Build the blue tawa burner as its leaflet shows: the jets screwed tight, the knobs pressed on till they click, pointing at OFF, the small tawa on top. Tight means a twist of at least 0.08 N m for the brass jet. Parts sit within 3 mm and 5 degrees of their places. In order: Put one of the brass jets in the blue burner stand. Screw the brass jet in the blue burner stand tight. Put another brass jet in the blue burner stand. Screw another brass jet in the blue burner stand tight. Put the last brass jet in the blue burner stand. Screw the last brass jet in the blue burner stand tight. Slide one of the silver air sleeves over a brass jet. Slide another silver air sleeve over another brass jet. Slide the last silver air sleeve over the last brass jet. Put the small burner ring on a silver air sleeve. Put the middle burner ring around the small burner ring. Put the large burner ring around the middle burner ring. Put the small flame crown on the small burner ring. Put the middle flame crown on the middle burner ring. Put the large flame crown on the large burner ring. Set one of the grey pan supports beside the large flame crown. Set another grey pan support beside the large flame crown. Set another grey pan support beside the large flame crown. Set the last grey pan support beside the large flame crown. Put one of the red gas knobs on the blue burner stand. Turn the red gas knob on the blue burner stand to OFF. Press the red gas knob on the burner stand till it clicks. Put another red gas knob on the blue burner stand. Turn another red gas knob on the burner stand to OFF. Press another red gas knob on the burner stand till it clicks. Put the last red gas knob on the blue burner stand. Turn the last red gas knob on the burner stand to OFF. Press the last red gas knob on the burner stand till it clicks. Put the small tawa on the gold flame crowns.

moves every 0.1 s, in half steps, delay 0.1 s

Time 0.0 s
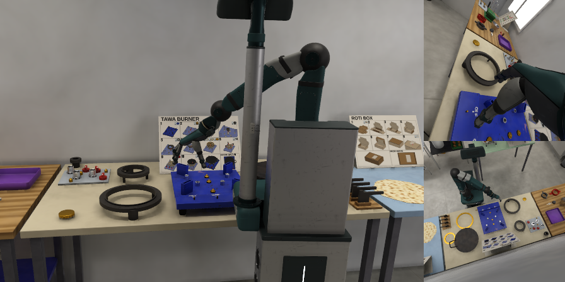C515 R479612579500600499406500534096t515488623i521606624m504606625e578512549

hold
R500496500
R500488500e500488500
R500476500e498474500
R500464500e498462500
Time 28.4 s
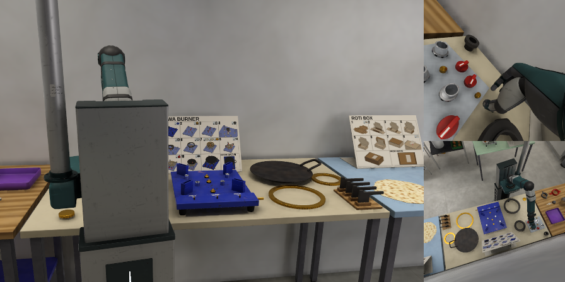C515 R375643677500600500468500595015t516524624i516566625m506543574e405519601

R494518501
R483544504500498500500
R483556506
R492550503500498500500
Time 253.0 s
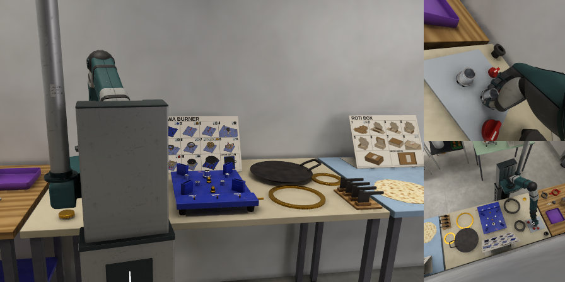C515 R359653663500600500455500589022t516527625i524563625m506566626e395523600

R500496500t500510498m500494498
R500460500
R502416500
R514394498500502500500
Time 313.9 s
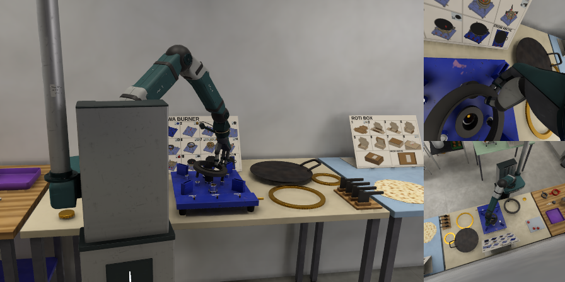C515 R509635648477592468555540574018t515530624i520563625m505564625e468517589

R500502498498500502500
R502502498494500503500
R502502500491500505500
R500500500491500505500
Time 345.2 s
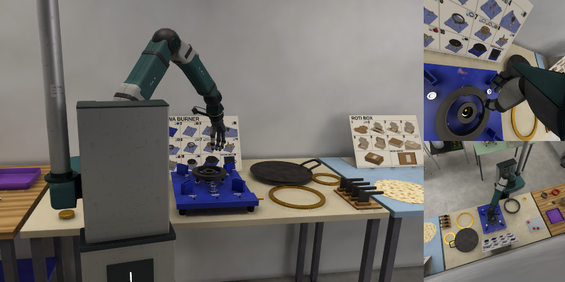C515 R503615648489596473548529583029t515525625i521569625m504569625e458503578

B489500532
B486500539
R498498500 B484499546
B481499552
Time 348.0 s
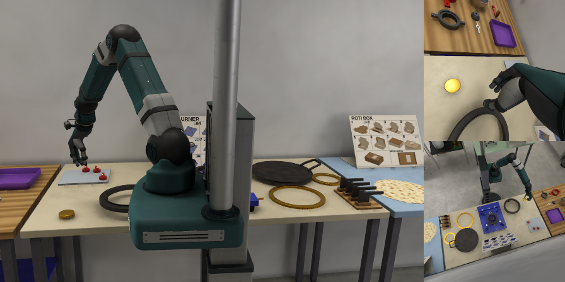C515 R377615581524596484428528563029t515525625i521569625m504569625e435503523

B491499527
B493499520
R500500500 B496499512
R500500502
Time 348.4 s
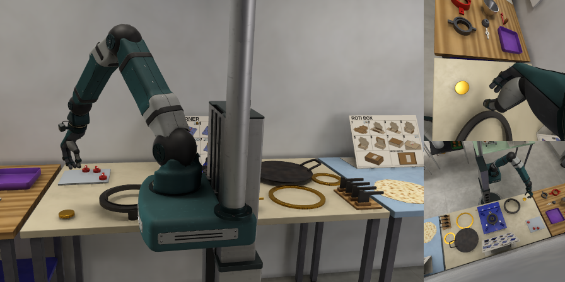C515 R374615574525596486424528558029t515525625i521569625m504569625e436503520

B501499496
R500500500 B502499487
B502499477
R500500500500502502500 B503499468
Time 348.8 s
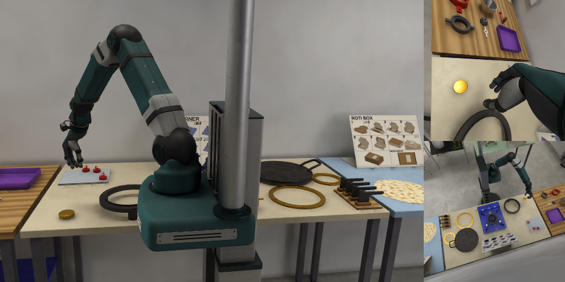C515 R376615578525596485426529561029t515525625i521569625m504569625e437503522

B504499459
R500500502500500500500 B505499451
B506499443
R502500500 B507499437
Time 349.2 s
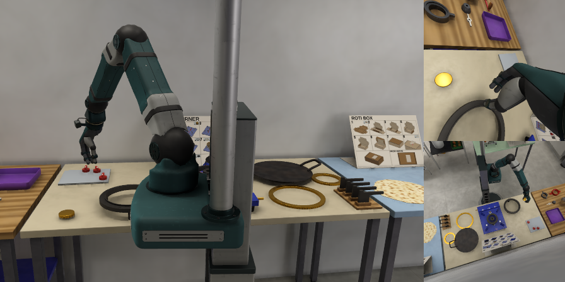C515 R387615592522596482434528570029t515525625i521569625m504569625e440503527

R502500500 B507499432
B507499427
B507498423
B507498420
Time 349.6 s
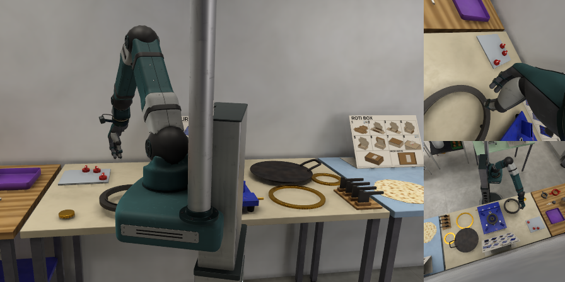C515 R408615611518596478451528582029t515525625i521569625m504569625e446503536

B507498419
B507498419
B508498420
B507498422
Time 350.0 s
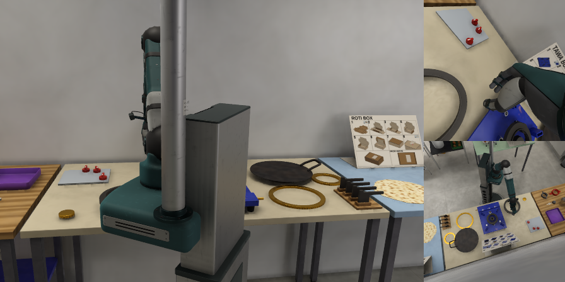C515 R438615627512596474472528592029t515525625i521569625m504569625e456503545

B507498426
B506498430
B506498435
B505498441
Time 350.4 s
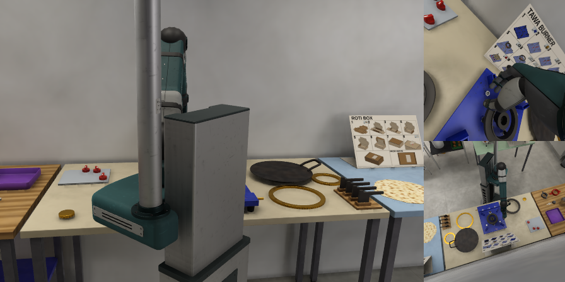C515 R466615635506596472493528596029t515525625i521569625m504569625e466503551

B504498447
R500500500 B503498456
B502498463
R498500500 B501498473
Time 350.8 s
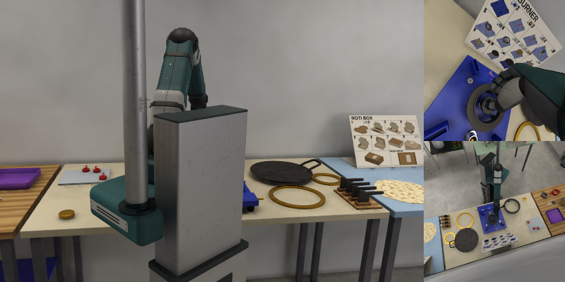C515 R488615636502596472508528596029t515525625i521569625m504569625e476503554

B501498482
B500498491
R498500500
hold
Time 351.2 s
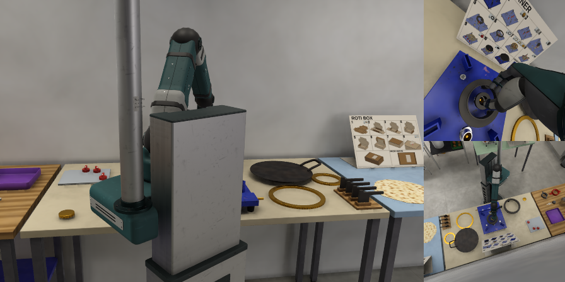C515 R491615636501596472511528595029t515525625i521569625m504569625e477503554

hold
hold
hold
hold
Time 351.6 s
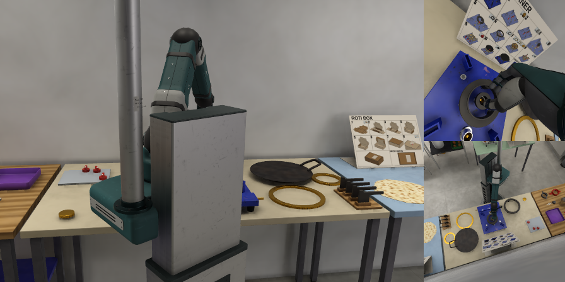C515 R491615636501596472511528595029t515525625i521569625m504569625e477503554

hold
R481474490498492500500 B500500500
R460452478494482497500
R439468465492474495500
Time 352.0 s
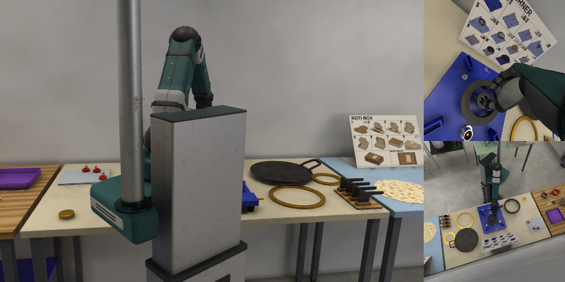C515 R488610634504595470506530595029t515525625i521569625m504569625e475500551

R424500458490468495500
R420518455490464495500
R418520455490464495500
R420520455490464495500
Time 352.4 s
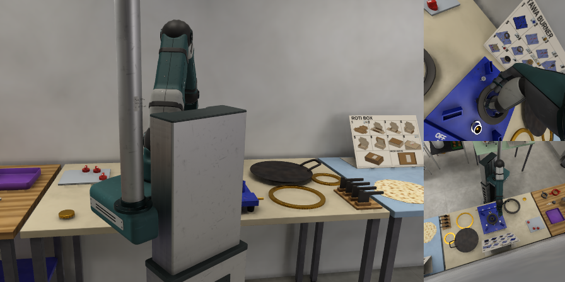C515 R472612624515593467482536592029t515525625i521569625m504569625e469497547

R422520457490464495500
R422520457490464495500
R422520457492464495500
R424518458492464495500
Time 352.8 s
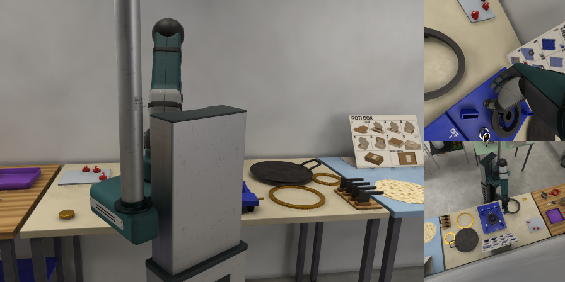C515 R456616615528590467460542581029t515525625i521569625m504569625e462497546

R426520458492464495500
R428520458492464495500
R430518458492464495500
R430516460492464495500
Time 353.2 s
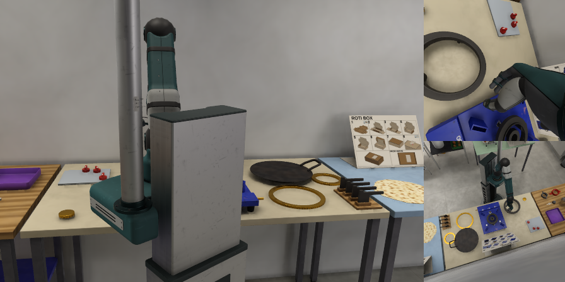C515 R442620607540587472441548565029t515525625i521569625m504569625e456497545

R430518460494464495500
R432518461494464495500
R432518459494464495500
R434518459494464495500
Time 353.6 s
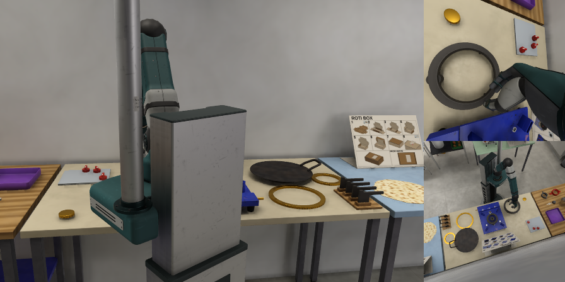C515 R430623600548585479429552547029t515525625i521569625m504569625e450498545

R434518459494464495500
R436516461494464495500
R436518459494464495500
R436518459494464495500
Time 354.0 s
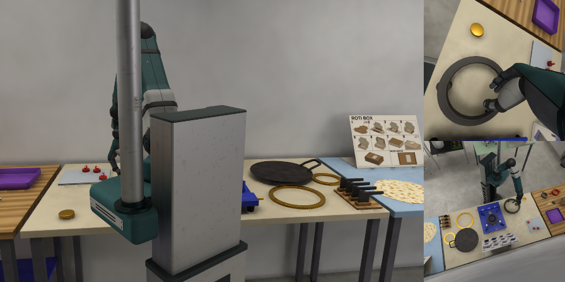C515 R416627592555583490421556524029t515525625i521569625m504569625e442500544

R436518461494464495500
R438520461494464495500
R442524462496466496500
R457532471498474498500
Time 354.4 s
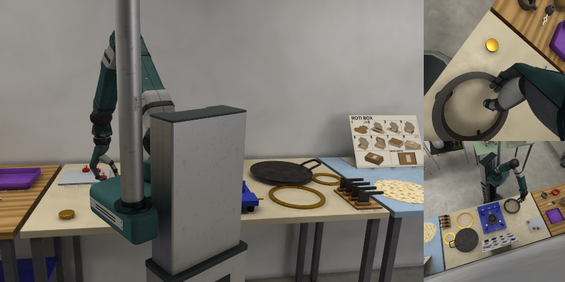C515 R403631583559580502420559499029t515525625i521569625m504569625e433503543

R476538483498486498500
R490524495
R496508500500498500500
hold
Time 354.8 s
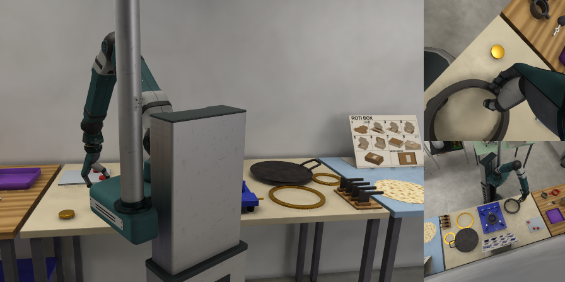C515 R398637581560580507421560491029t515525625i521569625m504569625e426507544

hold
hold
hold
R502500500
R502500502
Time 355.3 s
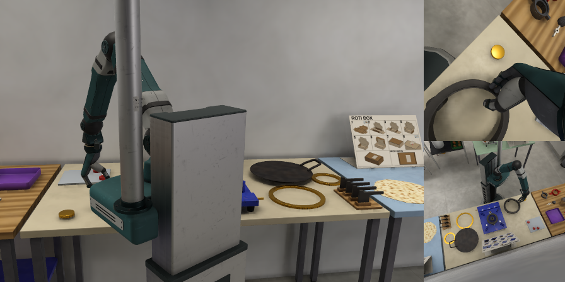C515 R398637581560580507421560491029t515525625i521569625m504569625e426507544

hold
hold
hold
Rt505502500i500504500m500501500
Rt528514497i501523500m500513504
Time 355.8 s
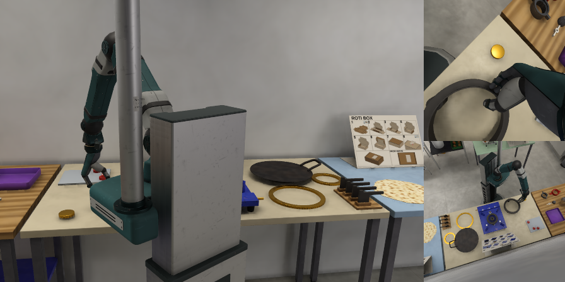C515 R398637581560580507421560491029t516525625i521570625m504569625e426508544

Rt547534485i503546493m500542502
Rt546551469i505563476m500569487
Rt521559457i504548475m501564476
Rt495548463i502524483m501540476
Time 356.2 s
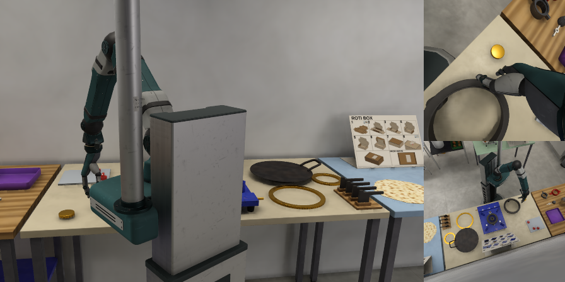C515 R398637581560580507421560491047t568564604i525626613m504626623e426508544

Rt486530476i501506494
Rt492512491i500498501
Rt497503498i499483510m500491507
Rt502497503i497461511m500467516
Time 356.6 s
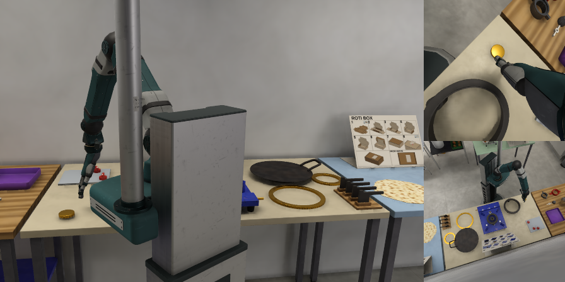C515 R398637581560580507421560491024t559603574i526634606m505649606e426508544

Rt503495505i497452503m500445511
Rt504495504i498462493m500449500
Rt504496502i499482493
Ri500493495
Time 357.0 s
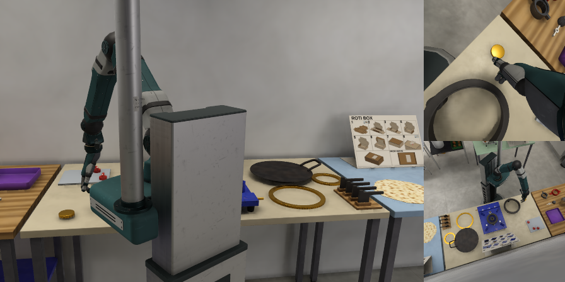C515 R398637581560580507421560491000t563598578i523583607m505589615e426508544

Rt502498501i500497498m500495496
hold
R500514500
R500536500
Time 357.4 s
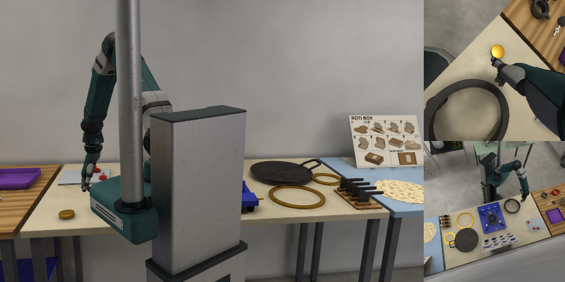C515 R398638581560580507421560491000t564596579i523580605m505584611e426508545

R500554500
R500558498
R504554498
R510550501
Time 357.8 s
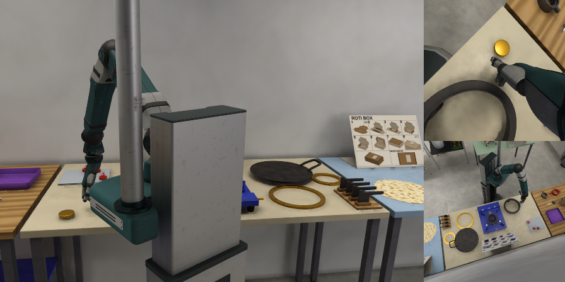C515 R398650581560580507421560490000t564596579i523580605m505584611e421515550

R524538505
R540516504
R544502505
R536498504
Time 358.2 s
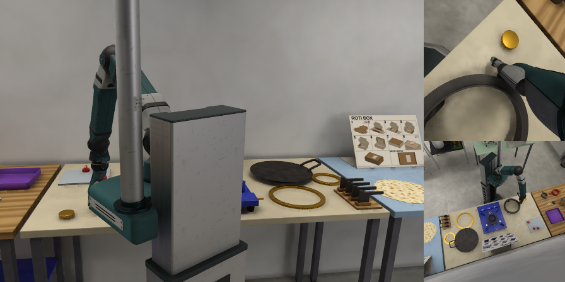C515 R405654581560580507421560491000t564596579i523580605m505584611e423517553

R524500503500502500500
hold
hold
hold
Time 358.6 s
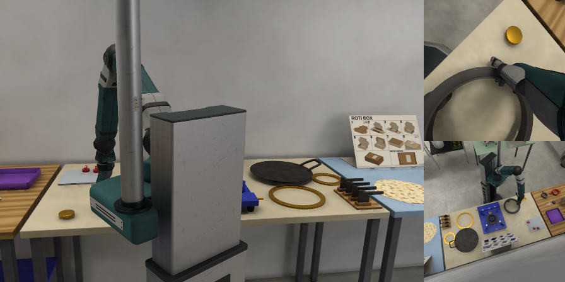C515 R408655582560580506421560491000t564596579i523580605m505584611e424516554

Ri500499500m500485492
hold
Rm500486492
Ri500494496m500497498
Rt499500500i500493495m500496497
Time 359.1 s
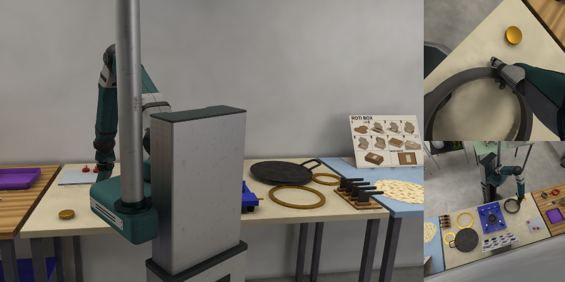C515 R408655582560580507421560491000t564596579i523580605m505570603e424516554

Rt497501500i500492495m500495496
Rt496502500i500492496m500494495
R500492500t495502499i499491495m500493494
R498482500t495502499i499491494m500494493
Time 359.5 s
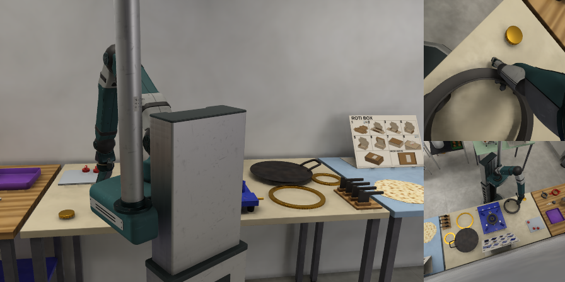C515 R408655582560580506421560491000t562597579i523574601m505565599e424517554

R496468502t495502499i499491494m500494493
R496456502t496502499i500494496m500496495
R500448502i500495496m500497495
R506438503i500496497m500497496
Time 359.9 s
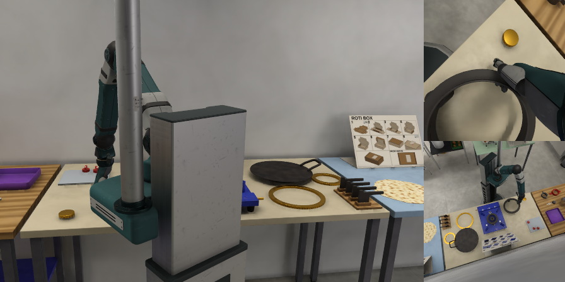C515 R408649582560580507421560491000t556599578i522566597m505558590e426513551

R512436503t499500500m500498496
R515438506t499500500m500498497
R519442506i500497498
R523442509i500498498m500499498
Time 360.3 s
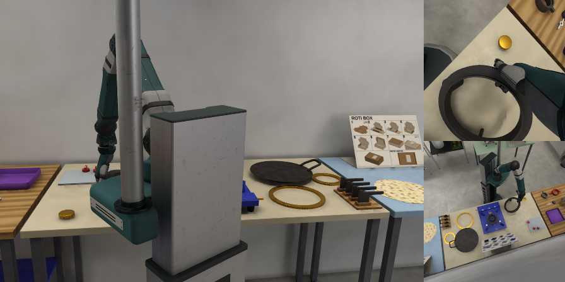C515 R411636583560580507421560491000t554600578i522563596m505555587e434503545

R529444511
R531446513i500499499m500499498
R535450514
R539456514t502499501
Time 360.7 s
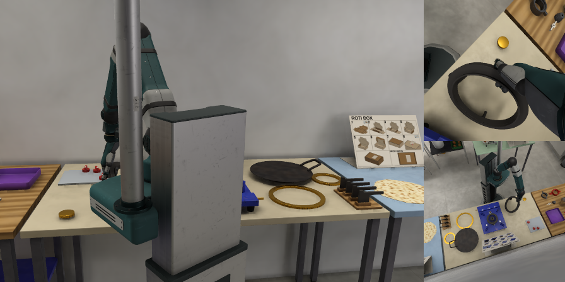C515 R417625586560580506421560491000t554600578i522562594m505556589e441498540

R544462517t504498501
R548466519t507497502
R550468521t508496503i500498498m500499498
R550470521
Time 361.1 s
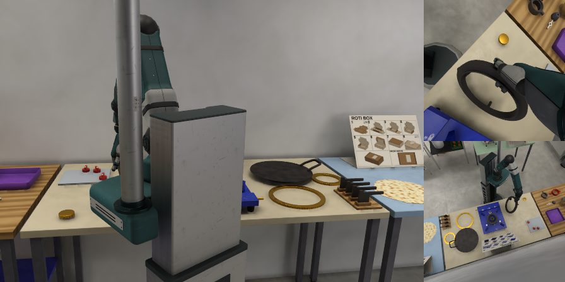C515 R427617589560580506421560491000t560598578i522561594m505557591e448494538

R550472521i500499499m500497495
R550474519i500498498m500499498
R550476519
R552478520
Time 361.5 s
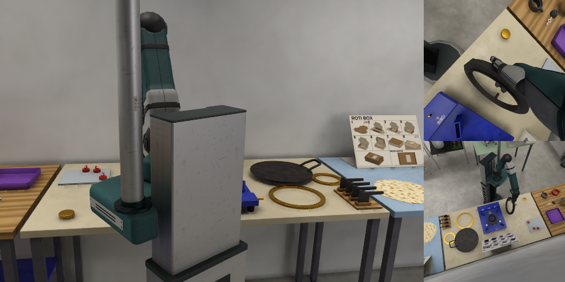C515 R437613593560580506421560491000t566595579i522562595m505558592e452493537

R542470517
R527454509
R514448503m500495492
R504454500
